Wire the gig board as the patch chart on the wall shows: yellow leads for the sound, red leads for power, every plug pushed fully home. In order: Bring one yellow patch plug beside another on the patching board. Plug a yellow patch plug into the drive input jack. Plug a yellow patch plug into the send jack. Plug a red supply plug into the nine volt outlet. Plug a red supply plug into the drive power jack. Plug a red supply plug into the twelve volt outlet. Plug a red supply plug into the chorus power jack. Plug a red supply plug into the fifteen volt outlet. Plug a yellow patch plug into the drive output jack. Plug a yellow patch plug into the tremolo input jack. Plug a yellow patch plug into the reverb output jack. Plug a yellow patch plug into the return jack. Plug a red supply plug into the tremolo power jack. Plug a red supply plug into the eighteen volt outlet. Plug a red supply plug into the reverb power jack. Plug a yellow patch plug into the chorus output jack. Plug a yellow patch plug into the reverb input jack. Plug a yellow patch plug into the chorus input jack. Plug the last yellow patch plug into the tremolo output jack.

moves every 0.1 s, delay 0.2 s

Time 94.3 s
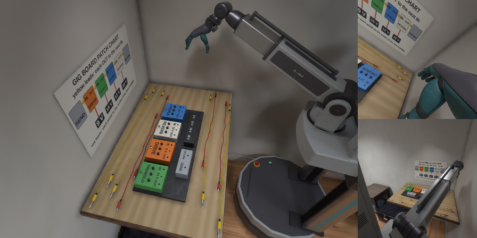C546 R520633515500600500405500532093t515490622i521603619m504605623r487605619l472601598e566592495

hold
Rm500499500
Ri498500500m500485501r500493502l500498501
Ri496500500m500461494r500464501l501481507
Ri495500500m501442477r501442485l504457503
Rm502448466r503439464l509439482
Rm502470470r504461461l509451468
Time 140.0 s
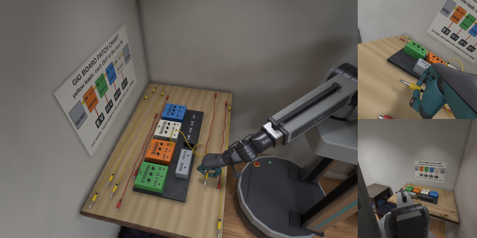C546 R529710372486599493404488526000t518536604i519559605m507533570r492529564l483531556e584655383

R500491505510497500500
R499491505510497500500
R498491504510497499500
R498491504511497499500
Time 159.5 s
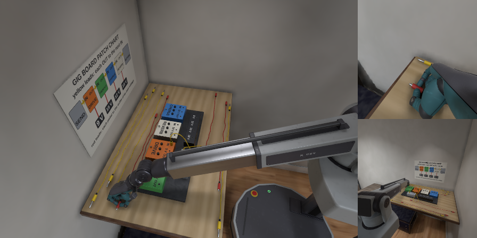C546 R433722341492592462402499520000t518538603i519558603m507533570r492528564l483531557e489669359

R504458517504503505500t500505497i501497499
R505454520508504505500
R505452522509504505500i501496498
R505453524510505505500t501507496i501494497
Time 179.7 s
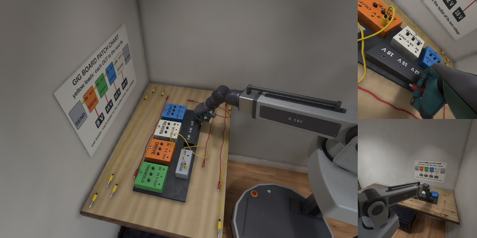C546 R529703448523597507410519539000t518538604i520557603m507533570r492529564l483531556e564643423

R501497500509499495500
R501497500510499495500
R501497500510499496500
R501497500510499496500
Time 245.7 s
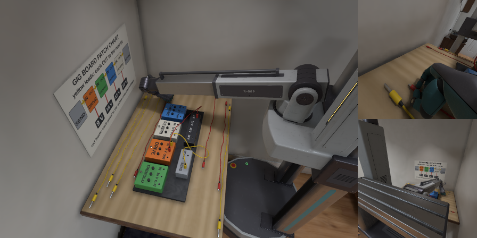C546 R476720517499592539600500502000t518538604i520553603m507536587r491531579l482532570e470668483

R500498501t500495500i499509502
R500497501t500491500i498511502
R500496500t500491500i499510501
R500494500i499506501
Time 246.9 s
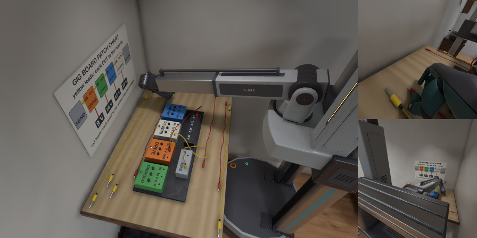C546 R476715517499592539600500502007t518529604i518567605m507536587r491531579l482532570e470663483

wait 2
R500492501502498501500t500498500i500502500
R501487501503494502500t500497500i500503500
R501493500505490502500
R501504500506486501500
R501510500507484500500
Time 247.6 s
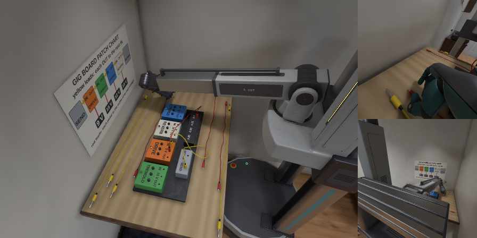C546 R476712517495591541600502508010t518527604i518569605m507536587r491531579l482532570e473661480

R502512501507485500500
R501512500504491500500
R500512500501497499500
R499508501
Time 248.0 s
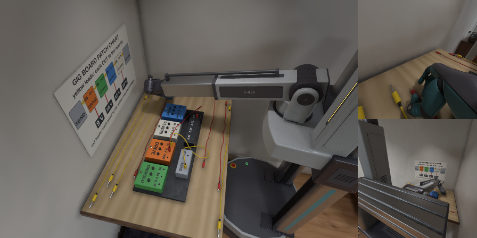C546 R476716517485587548596501529012t518526604i518570605m507536587r491531579l482532570e480667473

R500503501
hold
hold
hold
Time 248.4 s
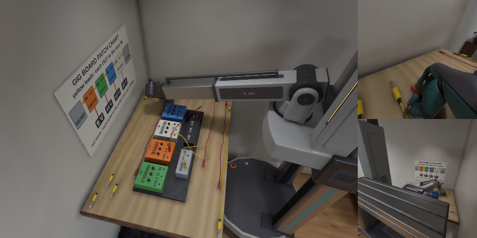C546 R476719517485587548596500529012t518526604i518570605m507536587r491531579l482532570e479669473

R499503500
R499505500
R500507500
R500508501
R500508501
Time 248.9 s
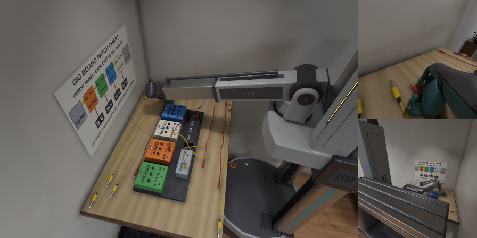C546 R476720517485587548596500529012t518526604i518570605m507536587r491531579l482532570e479670473

R500507501
R500506500
R499507500
R499506500i498501501
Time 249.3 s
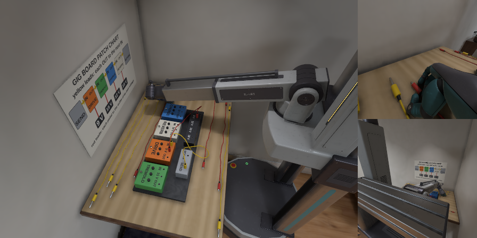C546 R476723517486587548596500529011t518526604i518569605m507536587r491531579l482532570e479673473

R499505500t499502500i498500501
R499504500i499500501r500500499
Rt500505499i500497500m500499497r500499497l501500499
Rt500508498i500493498m500498496r500499496l502499496
R499504500t500508498i500492498m500498496r500499496
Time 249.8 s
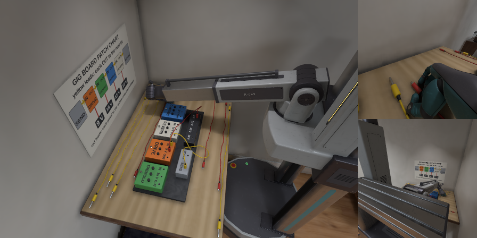C546 R476723517486587548596500530011t518526604i518569604m507536587r491531578l482532570e479673473

Rm500498496r500499496l502499496
Rt500504500i501496500m500498496r500499496l501499496
R500503501t499500501i500500502m500498496r500499496
R500504501i500502502m500499496r500499496l501500496
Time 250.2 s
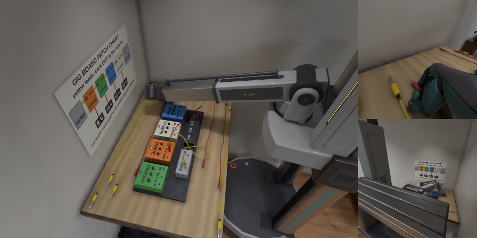C546 R476723517485587548596500529000t519533602i519562602m507533582r491530574l483531565e479673473

Rt499502500i500500501r500499496l500500498
Rt499505499i500498500m500500497r500499496l500501498
Ri500497499m500500497r500499496l500500498
Rt499507498i501494498m500500496r500499496l501500498
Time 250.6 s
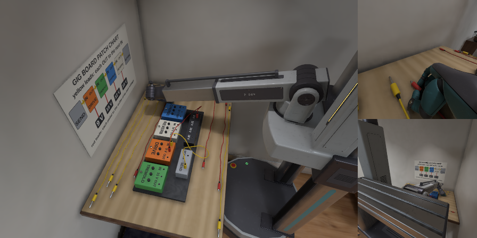C546 R476723517485587548596500529000t519534602i519561602m507532577r492529570l483530561e479673473

Rm500500496r500500496l501500498
hold
Rt499507498i500494498m500500497r500500497
hold
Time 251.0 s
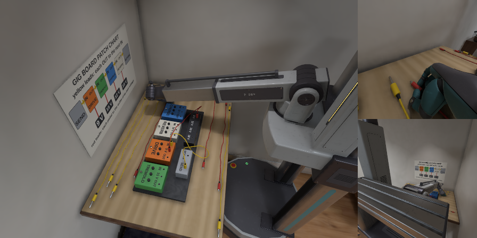C546 R476723517485587548596500529000t519536602i520560602m507532573r492528567l483531558e479673473

R500503501
R500499500
R499493498500500502500
R499482494501499504500t500507498i501493497m500500499r500501498
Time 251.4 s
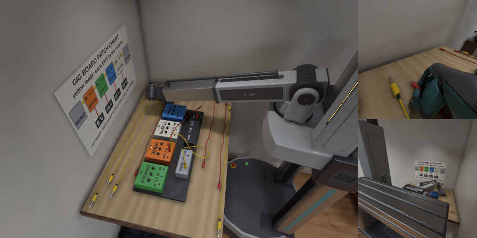C546 R476723517485587548596500529000t519537602i519560603m507532571r492528565l483531557e479673473

R500473490501497506500t501505499i501496499
R500464484500495509500t500503499i500498500
R499456480500495511500m500500502l500500502
R499453478500494512500m500501503r500501499
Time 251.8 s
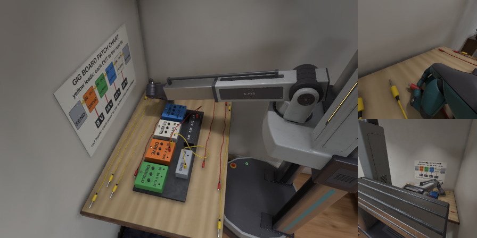C546 R475715514478585548595506532000t518538604i519558603m507532570r492529565l483531557e484662468

R499453477500494513500t500504498i500497499l500500503
R499453477500494513500t500504499i500497499m500500501l501500502
R499455478500493513500t500498502i500500501m499504515r499502513l499502513
R499472486t500501502i500498500
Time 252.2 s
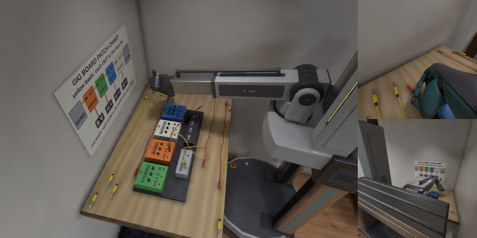C546 R474694504459579545589523540000t518541602i519556602m507533572r492529565l483531558e495643458

Ri501497500
Rt500503500
Rm500500501
R499500501500500501500t500501498i500498498m500499499r500500498l501500499
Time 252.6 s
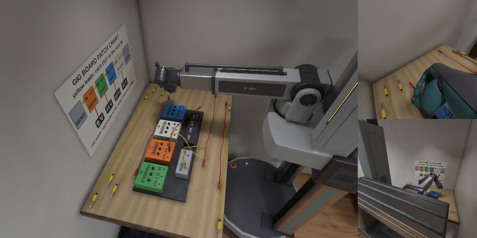C546 R474684499450575543584531544000t518541604i520554603m506536586r491531578l482532570e500637455

Rm500498496r500499496l501499497
Rm500498496l501499496
Ri500498499r500499497
R501501503t500499500i500501500l501500499
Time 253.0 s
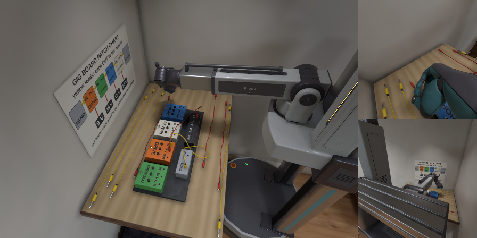C546 R474684499449575543584532544000t518541603i520553602m506535585r491531576l482532568e500637455

R502503507500501499500t500494501i499507502m500501501r500500501l500500502
R502508510499504498500t500490501i498512503m500501503r500501503l500501502
R502513510497507496500t500489502i498512503l500501502
R501516509496508495500m500501503l500501502
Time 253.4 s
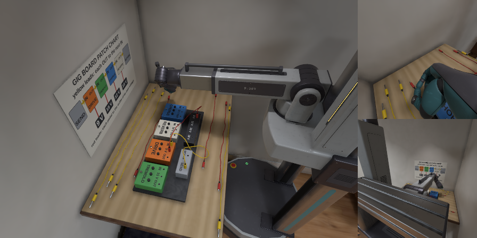C546 R474685500450575543585531543000t517538604i519557603m506535584r492530576l482531567e499638457

R501517508496508494500t500496500l500500503
R501519509497508493500i500501500
R501520509496509493500
R501522509496510493500
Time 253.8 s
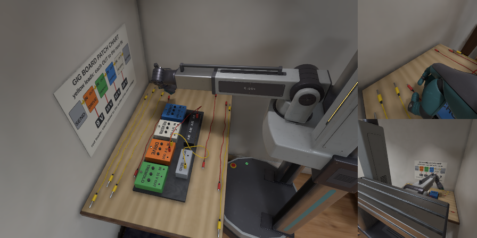C546 R475692504461581544591526532007t518529605i518566605m506536587r491531578l482532570e492643462

R501522510496510492500
R500521509496509492500
R500520508496509493500
R501520507496509493500
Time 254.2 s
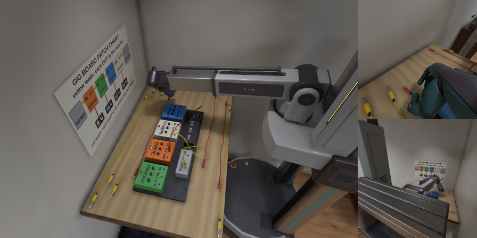C546 R476702508477587544597517517008t518528604i518567605m506536587r491531578l482532571e483651470

R501519508496508493500
R500520508497508493500
R500522507497508492500
R500520505497505494500
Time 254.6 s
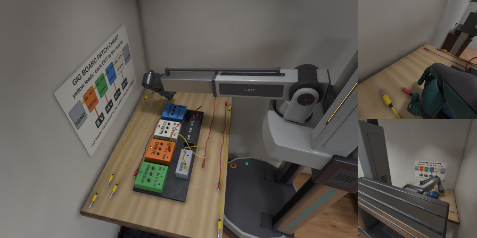C546 R477710511491590542600508504008t517528604i518567605m506536587r492531578l482532571e475659477

R500516503498502497500
R501509502
hold
R500500501
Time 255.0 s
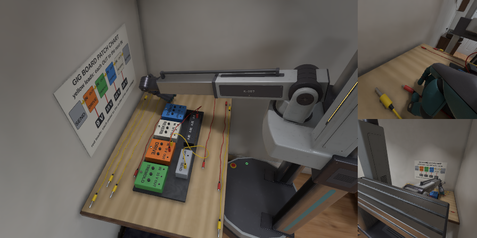C546 R478718512500592539600500498008t517528604i518567605m506536587r491531578l482532571e471666480

hold
R500500500500500499500
R501502503
R502505508
R502507510
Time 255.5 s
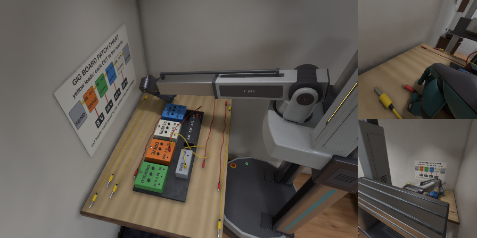C546 R478718513501592539600500498008t517528604i518567605m506536587r492531578l482532571e471666481

R501508509
R500508506
R500508504
R500507502
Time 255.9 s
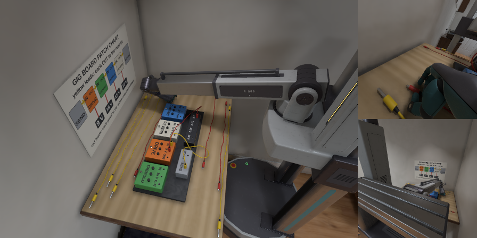C546 R479722516501592539600500498008t517528604i518567605m506536587r492531578l482532571e471669484

R500505501
R500505501
Rt500501500
Ri500499500
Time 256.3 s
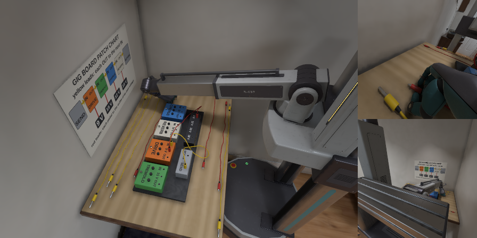C546 R479723516501592539600500498007t518529604i518566604m506536587r492531578l482532571e471670484

Rt500506498i500495498m500499497r500499497l501500498
Rt500510497i501491497m500498496r500499496l501499496
Rt501511496i502489496m500498496r500499496l502499496
Rt500509498m500498496r500499496l502499496
Rt499504500i500498500m500498496r500499496l502500496
R501503501t499499502i499503502m500498496r500499496l501499496
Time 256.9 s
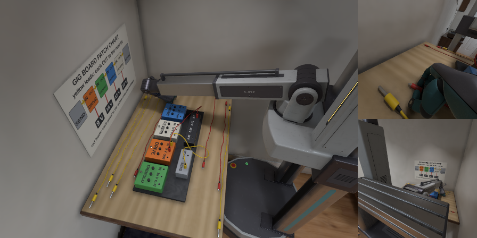C546 R478723517501592539600500498000t519535601i519558602m506534583r492530575l483531567e471671484

R501504501t499497502i499504503m500499496r500499496l500500498
Rt499500501i500501501m500501499r500500497l500501501
Rt499505499i500497499m500501499l500501501
Rt500510497i501493496m500500498r500500497l500501499
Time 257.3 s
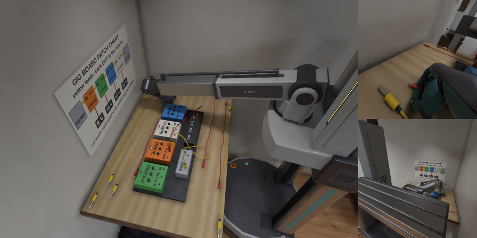C546 R479723517501592539600500498000t519535602i519559602m506532578r492529571l483530562e472671484

Ri501492496m500499496r500499496l501500497
Rt500510496i502490495m500499496r500499496l501500497
Rt500510496m500499496r500499496l501500497
Rm500500496r500500496
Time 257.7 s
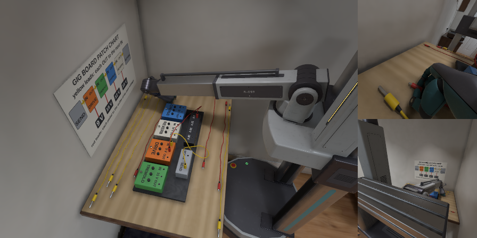C546 R479723517501592539600500498000t519537602i519558602m507532576r492529569l483531560e471671484

hold
hold
R500502500i501492496m500500498r500500497l500500499
R500497499500500500500t499508496
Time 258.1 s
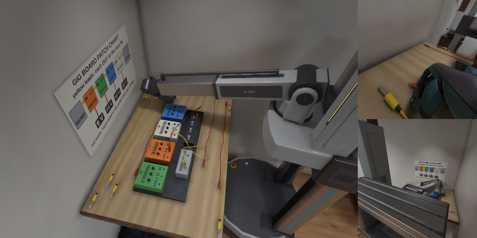C546 R479723516501592539600500498000t519538602i519558602m507532571r492529565l483531558e471671484

R500490497500498502500i501493497
R500481493501497504500
R499470487502495508500t501504497i501496498
R498461482503492511500t500502498i500497499l501500501
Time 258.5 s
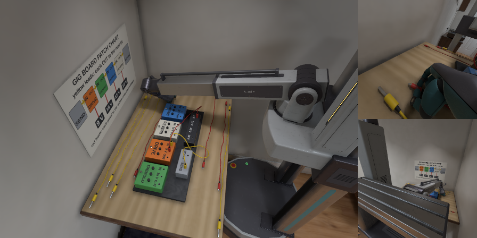C546 R478721516498592539600502500000t518538603i519558603m507532570r492529564l483531556e474666482

R499455479504490513500m500500501l501500502
R499452478504489514500m500500502r499501500
R498451476504488514500t500504500i501497499
R497452476504489514500t500504500i500497499m500500501
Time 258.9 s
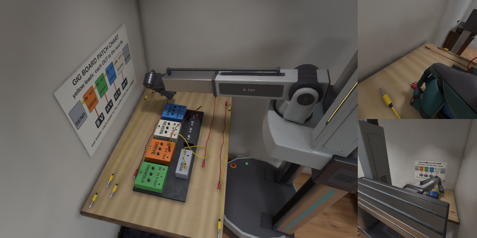C546 R477703508479588542598518512000t518539602i519556602m507532570r492529564l483531557e485648469

R497457478504490513500t500499503i500499501m499504516r499502513l499501514
R499476488502494508500t500501502i500498500
R499493497t500502501i500498500
Rm500502504
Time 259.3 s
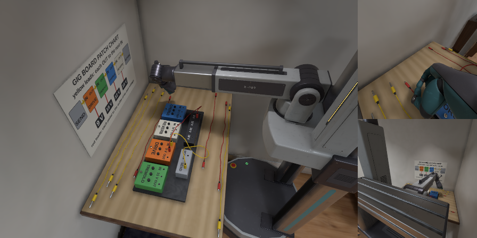C546 R475684498456579542590535528000t518541603i519555603m506533579r492530572l482531564e497633458

R500499501t500498500i500503501
R499492502500500501500t500493501i499506501
R496486506501501502500t500491500i499509501
R485490517500504501500t500490499i498510502
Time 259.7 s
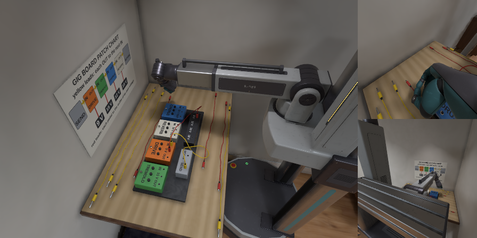C546 R475683498455579541589536528000t518541604i519556603m506536587r491531578l482532570e497632458

R475501527497508497500t500492499i499507501
R474520530495511492500t500495500
R481537526494512489500
R491539517494510489500
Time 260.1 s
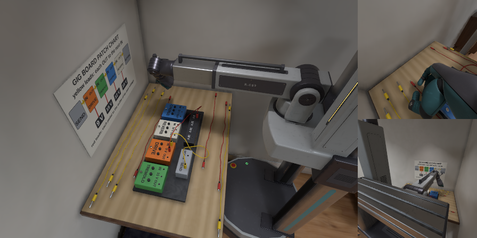C546 R468681506460581543592535520006t518530603i518566605m506536587r491531578l482532570e483632468

R499532510495507491500
R503527506496506492500
R505527505496506492500
R514531503494507491500
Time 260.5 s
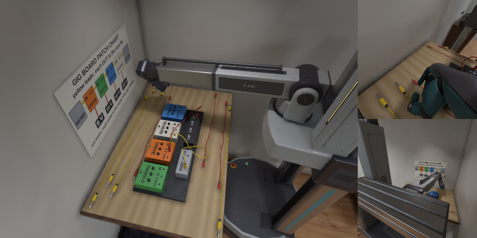C546 R466696512478589541598522505008t518529604i518567605m506536587r491531578l482532570e471645478

R525535500493509489500
R527532498494508489500
R522526497496505492500
R514520498498502495500
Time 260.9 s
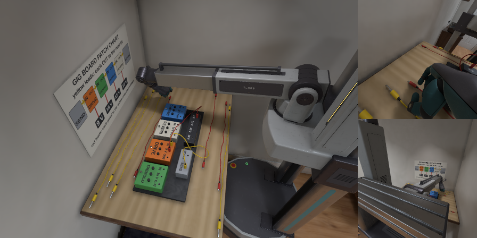C546 R474710512496594535599507493008t518529604i518567605m506536587r491531578l482532570e470658484

R507516499499501497500
R502510500
hold
hold
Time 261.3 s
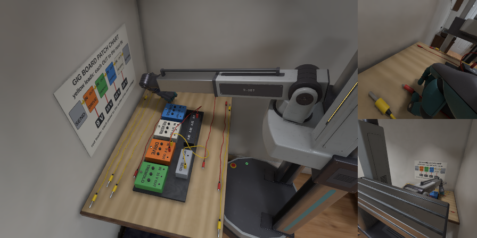C546 R480718511503594533599500490008t518529604i518567605m506536587r491531578l482532570e471665484

hold
R500501503
R501503507499499500500
R502506509
R502507509
